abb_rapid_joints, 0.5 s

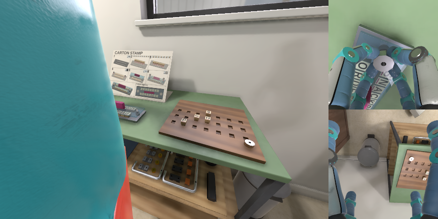R joints 99 38 -52 83 102 -115 -19, 450 -107 410, 0 0 -100, 0 100 0, 126, tips 0 -73 123, 72 0 123, 0 72 123, -72 0 123. L joints 22 121 -98 102 -35 23 55, 76 681 49, 0 -1 -100, -34 94 -1, 19, tips 0 16 123, 16 0 123, 0 -16 123, -17 0 123. Torso joints 472. Base. Head 60 30. Camera 122 79 290, 43 75 -50, 87 -50 0
T_ROB_R: MoveAbsJ [99.2,38.2,-52.2,83.0,102.0,-115.2,-19.1], vmax, fine, tool0;
T_ROB_R: g_MoveTo 126.1;
T_ROB_R: Set_thumb [0.0,-72.6,123.2];
T_ROB_R: Set_index [72.4,0.0,123.3];
T_ROB_R: Set_middle [0.0,72.4,123.3];
T_ROB_R: Set_ring [-72.4,0.0,123.3];
T_ROB_L: MoveAbsJ [21.8,120.6,-98.2,102.1,-35.0,22.6,55.4], vmax, fine, tool0;
T_ROB_L: g_MoveTo 18.9;
T_ROB_L: Set_thumb [0.0,16.2,123.3];
T_ROB_L: Set_index [15.7,0.0,122.6];
T_ROB_L: Set_middle [0.0,-16.1,122.7];
T_ROB_L: Set_ring [-16.7,0.0,123.1];
Set_torso [471.7];
Set_base [0.0,0.0,0.0];
Set_head [59.9,30.0];

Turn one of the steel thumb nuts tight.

T_ROB_R: MoveAbsJ [99.2,38.2,-52.2,83.1,102.0,-115.2,-19.1], vmax, fine, tool0;
T_ROB_L: MoveAbsJ [33.0,121.2,-107.2,102.0,-41.5,24.3,-1.0], vmax, fine, tool0;
T_ROB_L: g_MoveTo 4.1;
T_ROB_L: Set_thumb [0.0,-6.9,109.3];
T_ROB_L: Set_index [-13.3,1.0,102.6];
T_ROB_L: Set_middle [0.0,12.9,102.6];
T_ROB_L: Set_ring [13.4,1.0,102.1];
Set_base [0.0,0.1,0.0];
